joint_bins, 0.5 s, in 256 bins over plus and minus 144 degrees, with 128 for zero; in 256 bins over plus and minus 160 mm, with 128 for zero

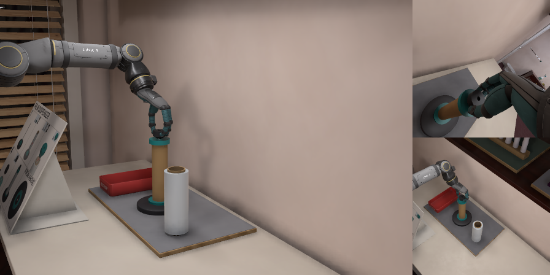R joints -17 63 -30 35 -10 77 79, 655 -19 988, 0 0 -100, 29 -96 0, 30, tips 12 17 105, 18 60 106, 3 59 106. Torso joints 553. Base. Camera 148 -1105 1241, 50 84 -22, 86 -51 1

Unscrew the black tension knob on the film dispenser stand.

127 125 128 134 127 123 126 44 129 141 124 127 119 125 128 124 126 128 128 128 128
